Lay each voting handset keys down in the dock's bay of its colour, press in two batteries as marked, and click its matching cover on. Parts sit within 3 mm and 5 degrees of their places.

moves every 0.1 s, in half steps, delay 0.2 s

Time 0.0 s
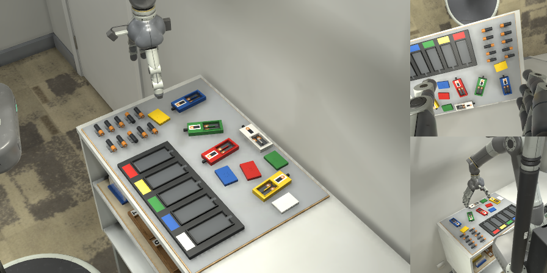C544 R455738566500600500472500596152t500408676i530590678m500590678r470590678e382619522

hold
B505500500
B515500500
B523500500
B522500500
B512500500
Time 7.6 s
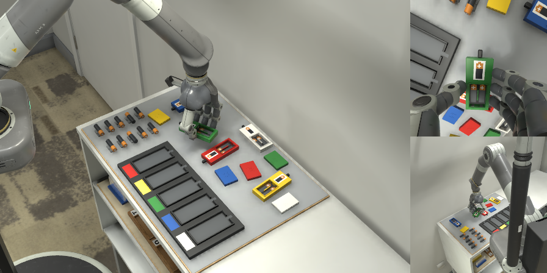C544 R486790563500600500559500581043t500465676i530532678m500532678r470532678e425646540

R484500438498568500500
R482500438498568500500
R483500440500570500500
R484500438500570500500
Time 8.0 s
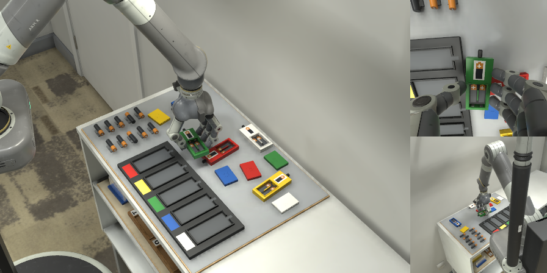C544 R483790549500600500592500539043t500465676i530532678m500532678r470532678e422643539

R484500438498568500500
R484500438498568500500
R483498440500568500500
R482500438500568500500
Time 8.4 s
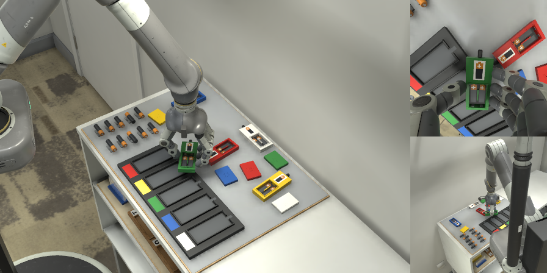C544 R478790533500600500598500478043t500465676i530532678m500532678r470532678e420641538

R484504438500570500500
R485510442500566500500
R488520455498550500500
R493526471498532500500
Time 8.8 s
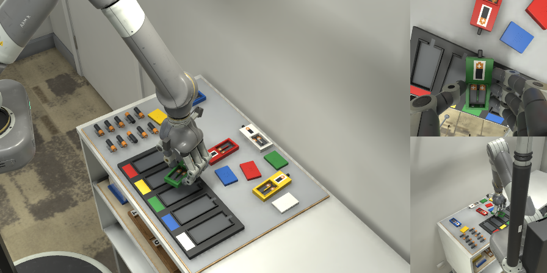C544 R475790521500600500577500436043t500465676i530532678m500532678r470532678e420640536

R495520485500516500500
R499508492500506500500
hold
hold
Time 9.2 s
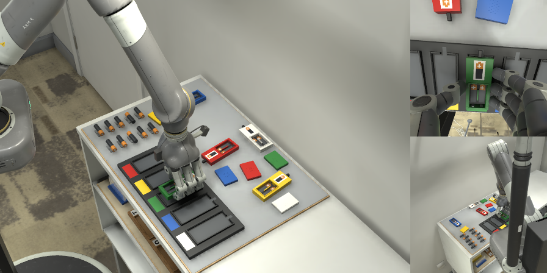C544 R473795514500600500556500417043t500465676i530532678m500532678r470532678e423643535

hold
hold
R498512498
R498522498
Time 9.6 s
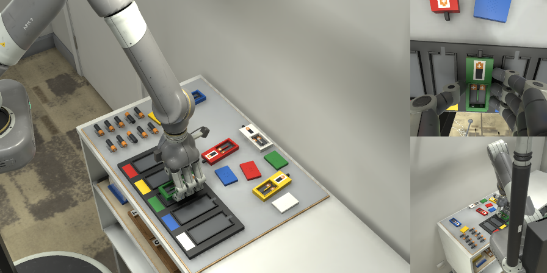C544 R473795514500600500555500417043t500465676i530532678m500532678r470532678e423643535

R500520498
R500510500t500507498i500496499m500496499r500496499
R498504500t500502500i500499500m500499500r500499500
Rt500499500i500501500m500501500r500501500
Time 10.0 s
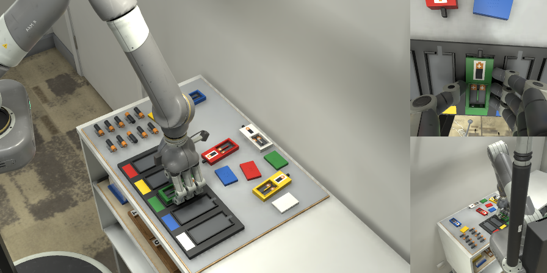C544 R473799513499600500555500417043t500465676i530532678m500532678r470532678e426645535

Rt500498500i500502500m500502500r500502500
Rt500497500i500504500m500504500r500504500
Rt500497500
Ri500503500m500503500r500503500
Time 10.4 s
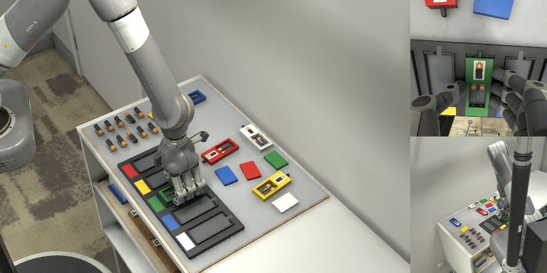C544 R473799513500600500555500417046t500463676i530533678m500533678r470533678e426645535

hold
hold
hold
R500482500
R502468502t500498500i500502500m500502500r500502500
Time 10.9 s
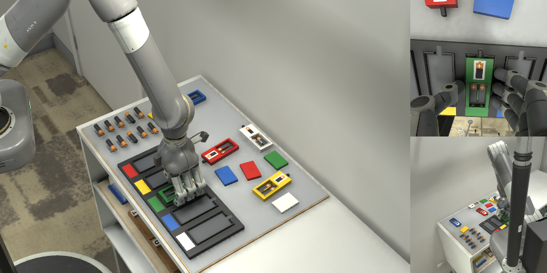C544 R473799513500600500555500417052t500461676i530537678m500537678r470537678e426646535

R508468511
R517476523
R535478548500498500500
R550480570500494500500
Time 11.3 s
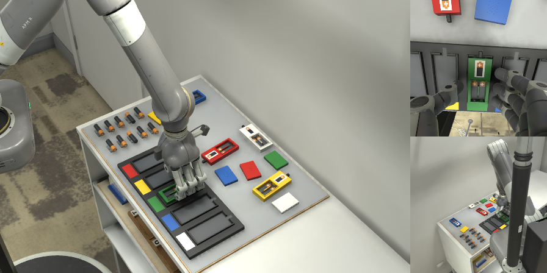C544 R475793516500600500555500417055t500460676i530538678m500538678r470538678e422642537

R555488579500494500500
R560498581500496500500
R560500582500496500500
R558502583500494500500
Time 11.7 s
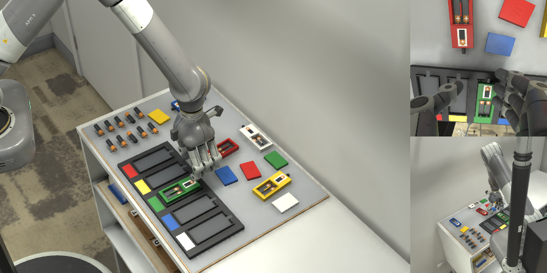C544 R485790530500600500558500419056t500459676i530538678m500538678r470538678e422645544

R555514579502494498500
R552528572502496498500
R538532550
R522528529502498500500
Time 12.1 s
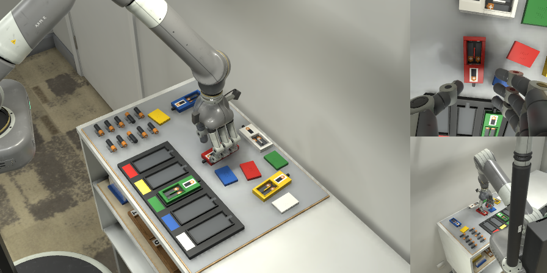C544 R498792548500600500561500421056t500459676i530538678m500538678r470538678e425654553

R508516513
R503506504
R500500500500500498500
R500500500
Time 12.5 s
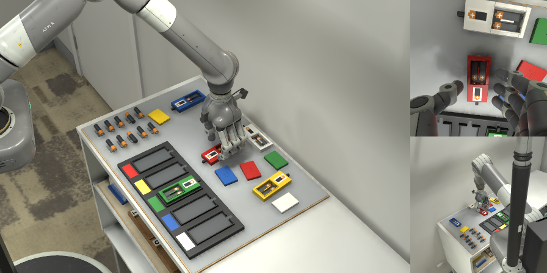C544 R502797554499600500562501422056t500459676i530538678m500538678r470538678e429662556

hold
hold
R500518498
R500532498
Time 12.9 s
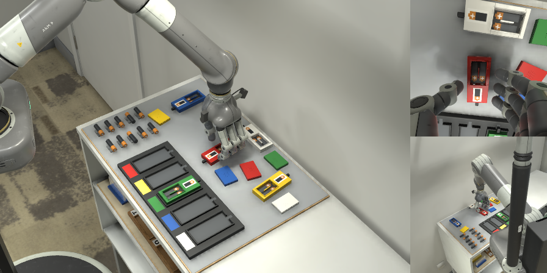C544 R503797554500600500562500422056t500459676i530538678m500538678r470538678e429662556

R500528498
R500516500t500505500i500496500m500496500r500496500
Ri500495500m500495500r500495500
Rt500505500i500495500m500495500r500495500
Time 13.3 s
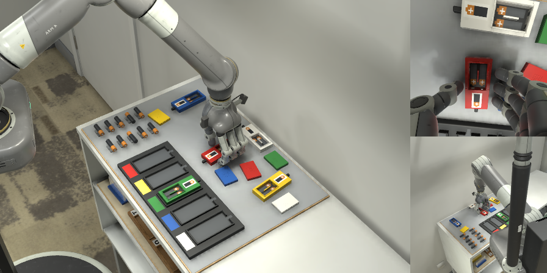C544 R503802554500600500562500422056t500459676i530538678m500538678r470538678e430665556

Rt500506500i500495500m500495500r500495500
Rt500506500i500495500m500495500r500495500
Rt500501500i500495500m500495500r500495500
Rt500503499i500499500m500499500r500499500
Rt500507498i500498499m500498499r500498499
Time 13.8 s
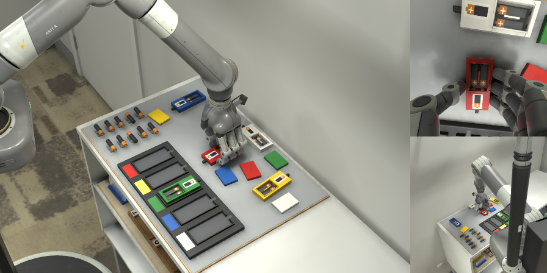C544 R502803554500600500562500422045t500464677i530532678m500532679r470532679e431666556

Rt500512497i500496499m500496499r500496499
hold
R500498500t500511497i500494498m500494498r500494498
R500490500
R500480498
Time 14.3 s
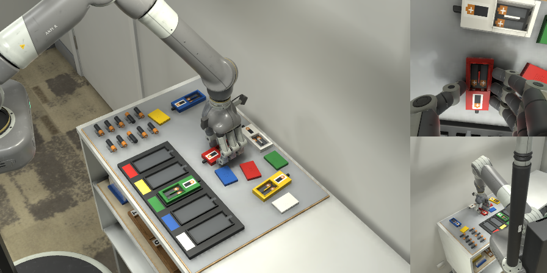C544 R502803554500600500562500422044t500466676i530533678m500532678r470532678e430666557

R500474498i500495499
R500472500e489486504
R500480500
R500490500
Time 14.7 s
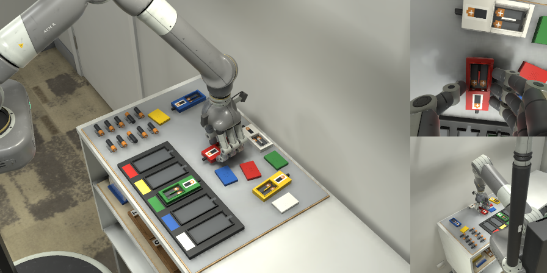C544 R502799554500600500562500422043t500465676i530532678m500532678r470532678e429663556

hold
hold
hold
R494486499500490500500
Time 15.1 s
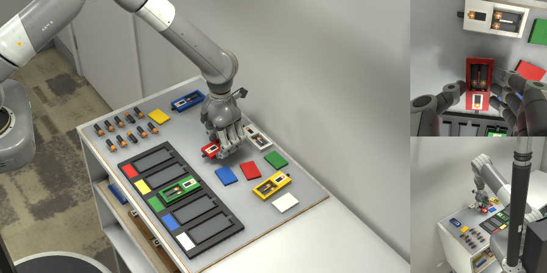C544 R502796554500600500562500422043t500466676i530532678m500532678r470532678e428662557

R487472498500476500500
R477468494500458500500
R466474492500442500500
R462484493500434502500
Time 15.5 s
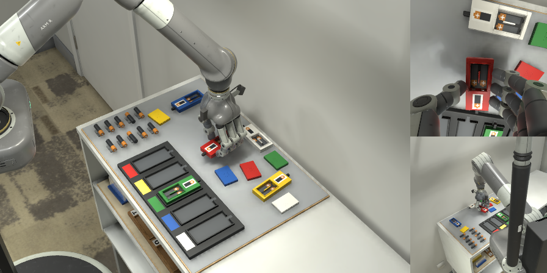C544 R501792554500600500572500431043t500466676i530532678m500532678r470532678e426657554

R460494493500434502500
R462500493500434500500
R462500493500434500500
R462498493498434502500
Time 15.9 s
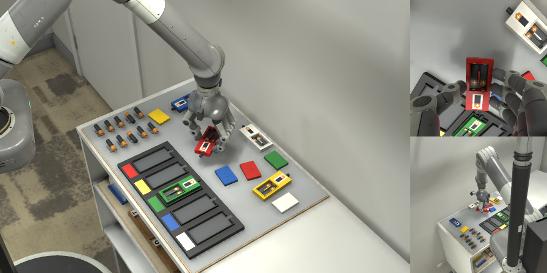C544 R493790552500600500595500468043t500466676i530532678m500532678r470532678e424650549

R462498493498434502500
R462500493500436502500
R464500490500436500500
R462500491500434500500
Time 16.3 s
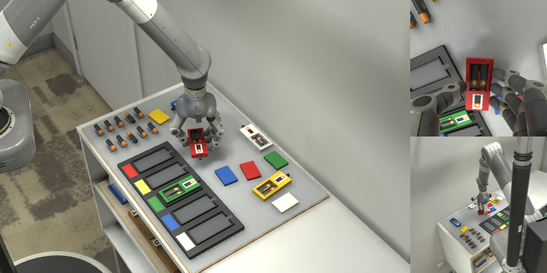C544 R485790551500600500598500520043t500466676i530532678m500532678r470532678e422645542

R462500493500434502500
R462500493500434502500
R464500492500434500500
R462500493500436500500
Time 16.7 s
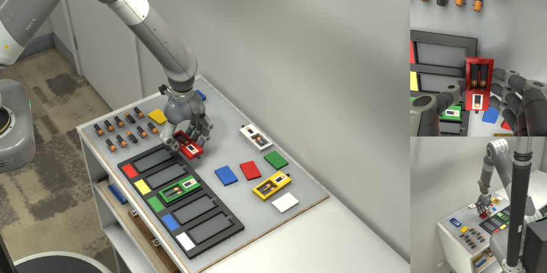C544 R476790549500600500576500565043t500466676i530532678m500532678r470532678e420640535

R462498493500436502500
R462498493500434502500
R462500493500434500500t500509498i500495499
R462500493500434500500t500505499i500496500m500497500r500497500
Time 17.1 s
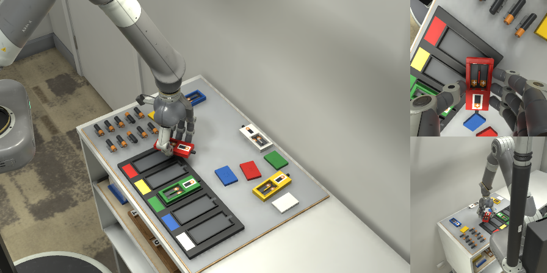C544 R468790548500600500533500594040t500468675i530531678m500531677r470531677e419637529

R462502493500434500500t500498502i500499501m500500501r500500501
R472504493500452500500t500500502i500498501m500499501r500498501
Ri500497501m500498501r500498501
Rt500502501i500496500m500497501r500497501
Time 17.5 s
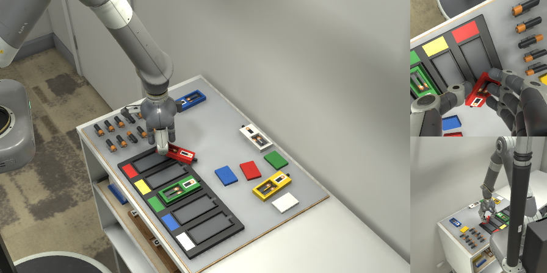C544 R459790546500600500482500598027t500476674i530526677m500526677r470526677e417634524

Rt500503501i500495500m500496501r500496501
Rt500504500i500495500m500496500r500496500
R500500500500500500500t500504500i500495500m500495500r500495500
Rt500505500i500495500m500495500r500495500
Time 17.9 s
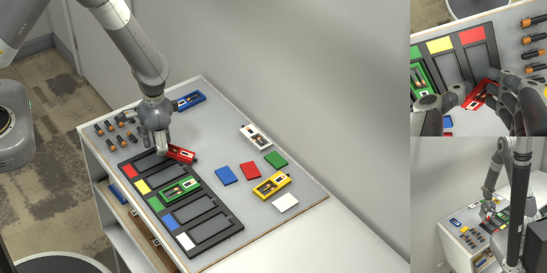C544 R458790546500600500474500596025t500476676i530523678m500524678r470524678e417634523

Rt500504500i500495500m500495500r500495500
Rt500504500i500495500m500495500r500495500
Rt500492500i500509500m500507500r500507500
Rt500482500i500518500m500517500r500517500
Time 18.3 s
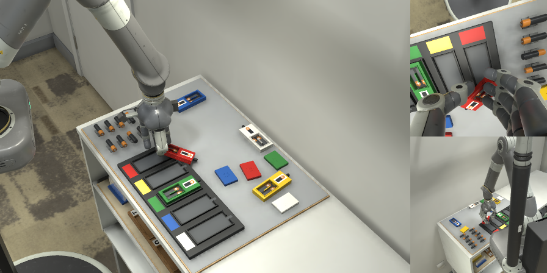C544 R458790546500600500473500596013t500481676i530516678m500518678r470518678e417634523

Rt500477500i500520500m500520500r500520500
Ri500517500m500516500r500516500
Rt500490500r500509500
Ri500505500
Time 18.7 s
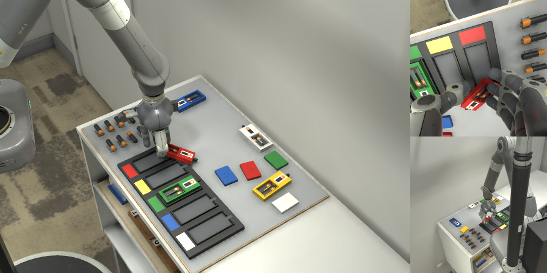C544 R458790546500600500474500596038t500469676i530529678m500530678r470530678e417634523

hold
hold
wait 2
R505498503496508503500
R511498506491518506500
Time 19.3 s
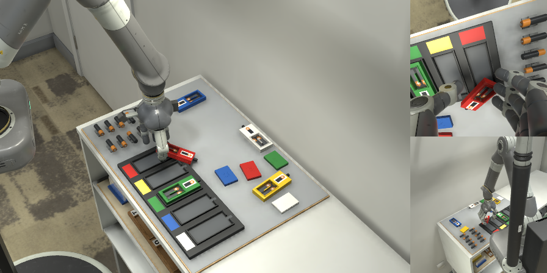C544 R458790546500600500474500596056t500459676i530539678m500539678r470539678e417634523

R523498514483532509500
R532500519478546514500
R536506520477550518500
R536512518477548520500
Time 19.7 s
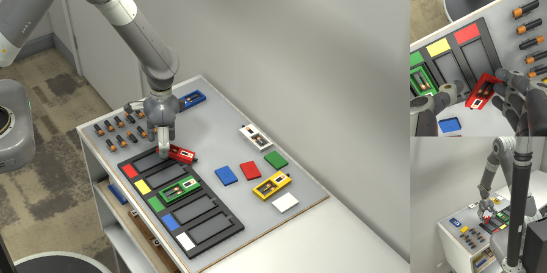C544 R462790548491599490497510599056t500459676i530539678m500539678r470539678e420638531

R527514513485536517500
R516516509492522512500
R507510503495512505500
R502504502498504502500
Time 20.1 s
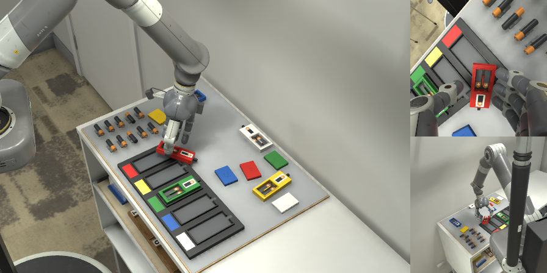C544 R468792551476596483521522595056t500459676i530539678m500539678r470539678e427648538

hold
hold
hold
R500516498
R500532498500500502500
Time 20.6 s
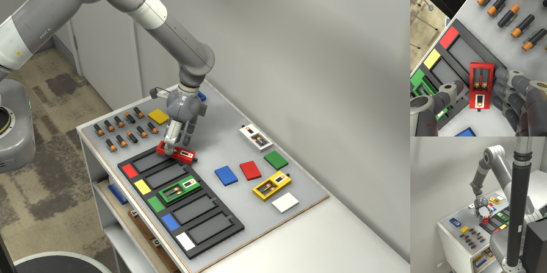C544 R468793551473595483524524594056t500459676i530539678m500539678r470539678e429651539

R500528498
R502514500t500504500i500496500m500496500r500495500
Rt500505500i500495500m500495500
Ri500495500m500495500r500495500
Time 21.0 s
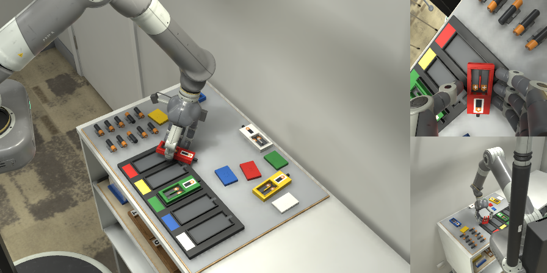C544 R468798551472594483524524594056t500459676i530539678m500539678r470539678e432655540

R500500500t500505500i500495500m500495500r500495500
Rt500505500i500495500m500500499r500494500
Rt500505500i500495500
Rt500502499i500499499m500498499r500499499
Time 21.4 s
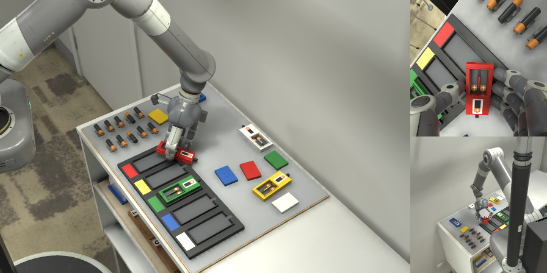C544 R468799551472595483524524594048t500464676i530533678m500535678r470533679e432655540

Rt500506498i500497499m500495500r500497499
Rt500509497i500496498m500494499r500495498
Rt500510497i500495499m500493499
Rt500509498m500494499r500494499
R500490498i500494499
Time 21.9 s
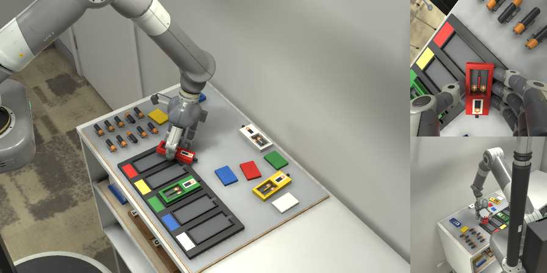C544 R468799551472595483524524594045t500466675i530533678m500535678r470533678e432655539

R500480498
R498472498r500493498
R500472500
R500480502
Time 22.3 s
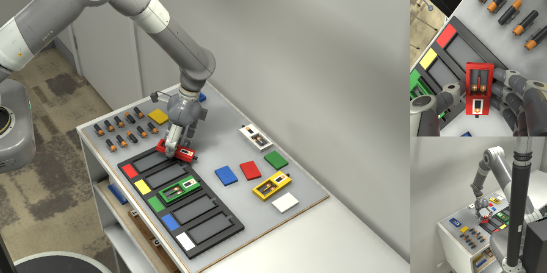C544 R468796551472595483524524594044t500466675i530533678m500533678r470533678e431653539

R500492500500500498500
R500496498504500491500
R498494498509502484500
R496494499512504479500
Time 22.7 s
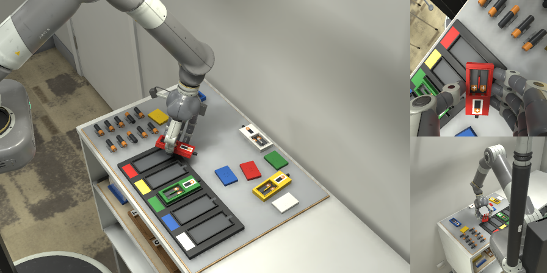C544 R468792551475596484525522594044t500466675i530533678m500533678r470532678e428649538

R496496499514502479500
R498496498514500479500
R497496496514502479500
R498496498511502484500
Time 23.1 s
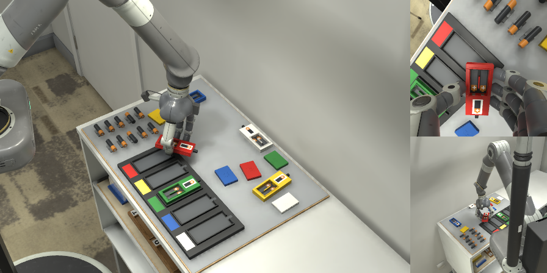C544 R468792551489599493529510595044t500466675i530533678m500533678r470532678e424643534

R500496498506500489500
R500498500
hold
hold
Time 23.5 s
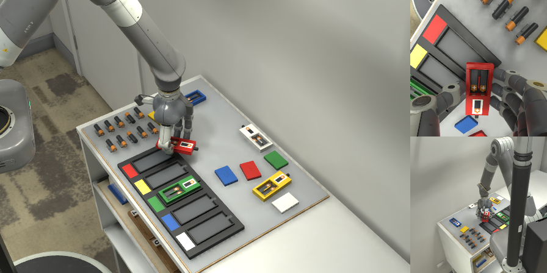C544 R468791551500600500530500595044t500466675i530533678m500533678r470532678e420638531

hold
R493498497502490500500
R485496495502478500500
R473494489500462500500
R465494484500448500500
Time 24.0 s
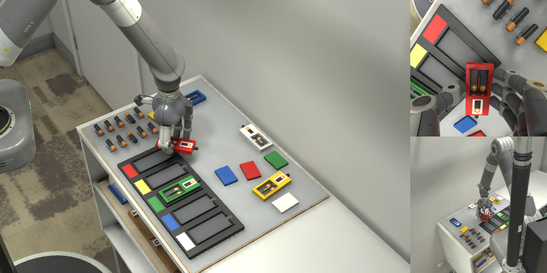C544 R467791551500600500527500596044t500466675i530533678m500533678r470532678e419638530

R459496485500440500500
R456500484500440500500
R458508483500440500500
R461518485498444500500
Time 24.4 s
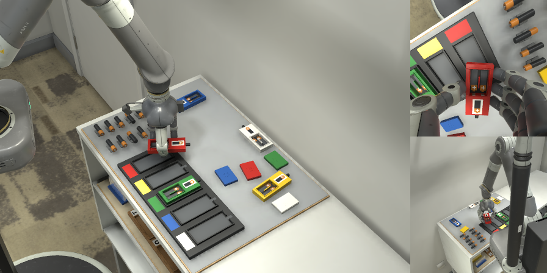C544 R460790548500600500490500599044t500466675i530533678m500533678r470532678e417635525

R470524489498458500500
R480526493500474502500
R491518496500486502500
R497508496500494500500
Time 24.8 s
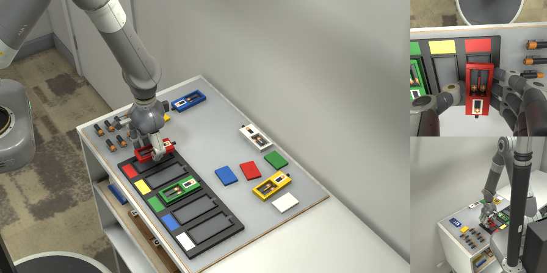C544 R451793545500600500451500587044t500466675i530533678m500533678r470532678e417634522

hold
hold
R500500500
hold
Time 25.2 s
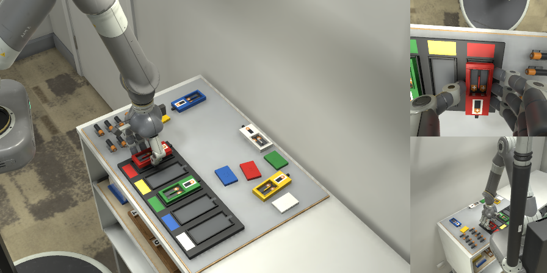C544 R450796544500600500445500583044t500466675i530533678m500533678r470532678e419636522

R500502500
R500508500
R502516500
R502514500
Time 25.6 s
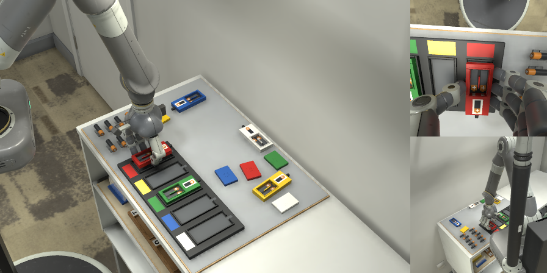C544 R450796544500600500445500583044t500466675i530533678m500533678r470532678e419636522

R500508502t500506498i500496499m500497499r500496499
R500504502t500502500i500499500m500499500r500499500
Rt500499500i500501500m500501500r500501500
Rt500498500i500503500m500503500r500503500
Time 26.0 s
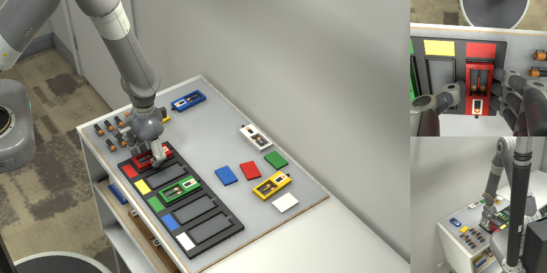C544 R450799544500600500445500583044t500465675i530532678m500532678r470532677e421638523

Rt500498499i500504500m500504500r500504500
hold
Rt500499500i500503500m500503500
Rt500499500i500501500m500501500
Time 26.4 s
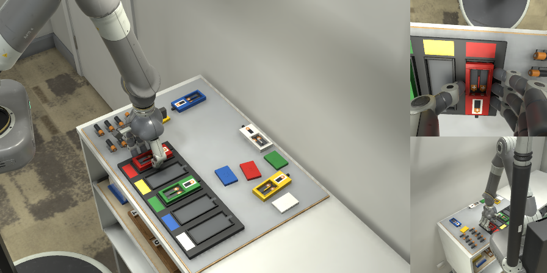C544 R450799544499600500445500583048t500463676i530535678m500535678r470534678e421638523

hold
hold
R500484500r500501500
R500468502t500497500i500502500m500502500r500503500
R505466513
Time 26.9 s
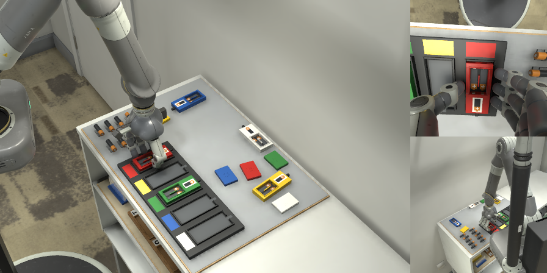C544 R450799544500600500445500583051t500462675i530537678m500537678r470536678e421638523

R512472530
R526478566
R538482597500498500500t500499501
R541490612500496500500
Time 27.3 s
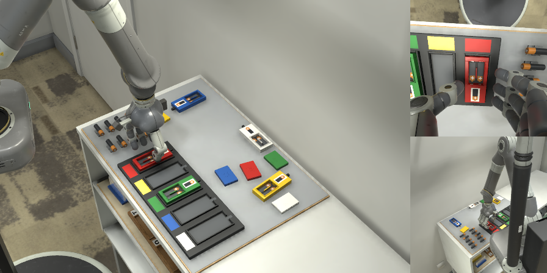C544 R452792550500600500445500583055t500460675i530538678m500538678r470538678e417635524

R544496616
R543500614500498500500e519538561
R543500614e518540562
R543500614502496498500
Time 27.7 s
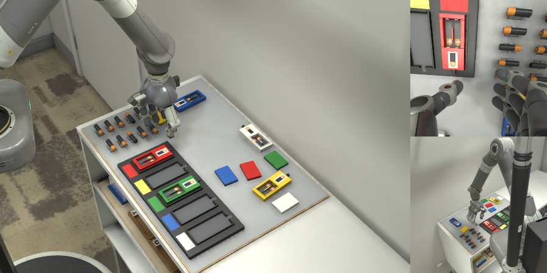C544 R462790574499600500443500582056t500459676i530538678m500538678r470539678e422642536

R543502612
R543512610
R539524603500498500500
R528530574
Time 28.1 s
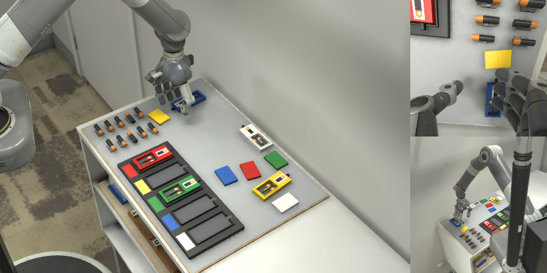C544 R471790597500600500442500581056t500459676i530538678m500539678r470539678e425650546

R518530541502498498500
R509518517
R503508506
hold
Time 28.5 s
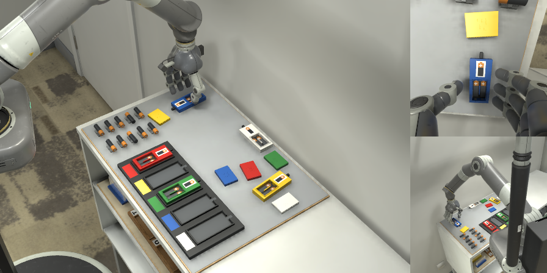C544 R478797614499600499441500580056t500459676i530538678m500539678r470539678e429664557

hold
hold
hold
hold
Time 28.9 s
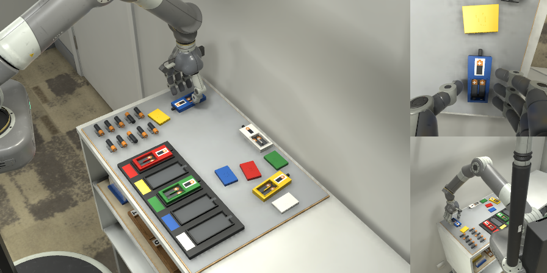C544 R478797615500600500441500580056t500459676i530538678m500539678r470539678e429664557

R500516498
R500532498
R500528500
R500514500t500505500i500496501m500497501r500497501
